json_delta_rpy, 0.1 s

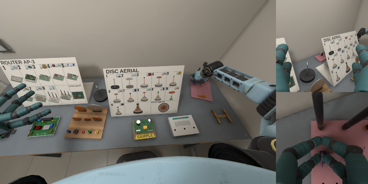R 574 -523 888, 41 -18 -89, -41 -91 0, 0, tips 19 -7 130, 19 6 130, -19 9 131, -19 -9 131. L 339 301 1181, 71 -70 -7, -70 -71 7, 112, tips 19 66 131, 19 -66 131, -19 -66 131, -19 66 131. Base. Camera 124 -11 1457, 57 -8 -81, -14 -99 0

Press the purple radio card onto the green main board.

{"right": {"position": {"x": -0.1, "y": -0.4, "z": 3.5}}}
